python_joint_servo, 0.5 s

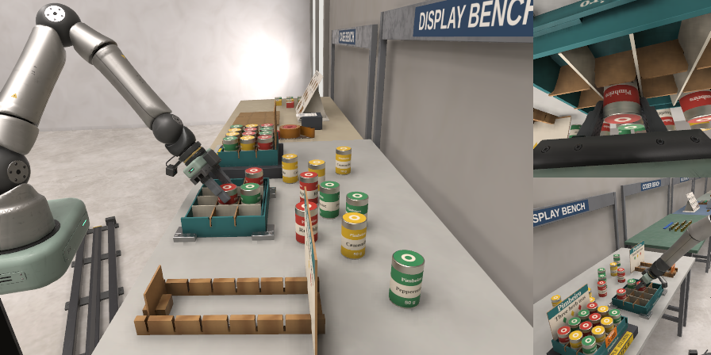R joints -64 37 -60 131 -51 -6 -84, 533 25 76, 59 -27 -76, 42 91 0, 51. Torso joints 479. Base. Camera 467 -835 449, 18 91 -36, 98 -21 -5
arm.servo_j([-1.122, 0.641, -1.053, 2.294, -0.891, -0.112, -1.468])
arm.gripper.move(0.051)
torso.move(0.479)
base.move(0.000, 0.000, 0.000)

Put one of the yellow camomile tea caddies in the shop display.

arm.servo_j([-1.119, 0.605, -1.045, 2.291, -0.907, -0.080, -1.472])
arm.gripper.move(0.066)
